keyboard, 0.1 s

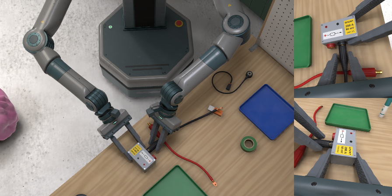R -57 1717 526, 56 57 -60, -73 0 -68, 60. L 20 1710 553, -24 85 -46, -68 19 70, 29. Camera 1739, -1 92 40, 100 1 0

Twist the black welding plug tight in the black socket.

R> x10 L> d1 s1 i4 j4
